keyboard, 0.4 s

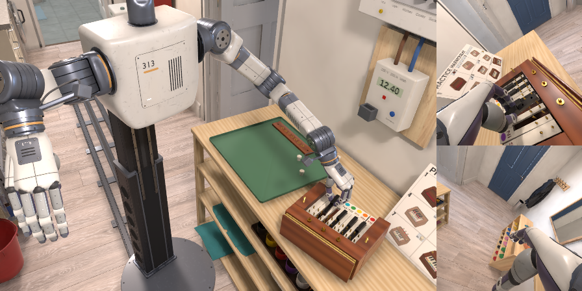R -280 479 438, 0 100 0, 37 0 -93, 96, tips 15 -12 123, 21 106 124, 4 106 125, -13 107 122, -28 104 102. L 400 903 860, -1 100 -2, -71 1 70, 7, tips 16 -34 124, 24 -57 125, 6 -56 126, -10 -42 56, -22 -41 51. Base. Camera 1056, 0 61 79, 100 0 0

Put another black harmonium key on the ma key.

L> d2 f11 s5 e1 x7 middle 0 1 -1
